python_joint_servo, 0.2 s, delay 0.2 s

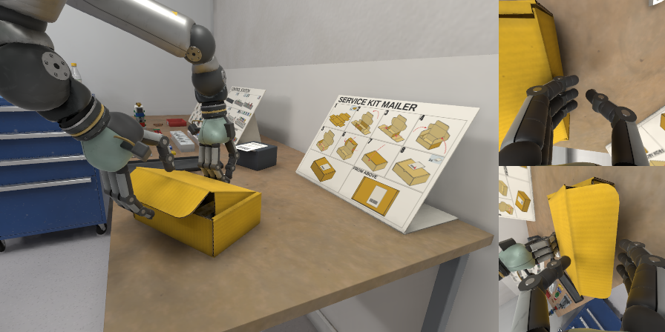R joints 103 -3 -128 120 -71 -45 32, 499 -15 134, 68 4 -73, -73 -4 -69, 73, tips 0 -27 145, 23 64 147, 0 64 147, -23 65 146. L joints 90 -8 -136 37 -48 33 -31, 704 18 77, 9 -11 -99, 99 -4 9, 11, tips 0 15 145, 23 -14 147, 0 -13 147, -23 -13 147. Torso joints 786. Base. Camera 235 -429 310, 75 59 -31, 62 -78 3
right.servo_j([1.799, -0.045, -2.237, 2.089, -1.242, -0.792, 0.558])
right.gripper.move(0.073)
right.move_thumb(0.000, -0.027, 0.145)
right.move_index(0.023, 0.064, 0.147)
right.move_middle(0.000, 0.064, 0.147)
right.move_ring(-0.023, 0.065, 0.146)
left.servo_j([1.568, -0.142, -2.368, 0.654, -0.839, 0.580, -0.541])
left.gripper.move(0.011)
left.move_thumb(0.000, 0.015, 0.145)
left.move_index(0.023, -0.014, 0.147)
left.move_middle(0.000, -0.013, 0.147)
left.move_ring(-0.023, -0.013, 0.147)
torso.move(0.786)
base.move(0.000, 0.000, 0.000)

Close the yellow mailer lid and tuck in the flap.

right.servo_j([1.840, 0.084, -2.203, 2.010, -1.050, -0.618, 0.229])
right.move_index(0.023, 0.063, 0.146)
right.move_middle(0.000, 0.065, 0.146)
left.servo_j([1.492, -0.236, -2.453, 0.417, -0.886, 0.739, -0.548])
left.gripper.move(0.014)
left.move_index(0.023, -0.013, 0.147)
left.move_middle(0.000, -0.016, 0.147)
left.move_ring(-0.023, -0.013, 0.146)
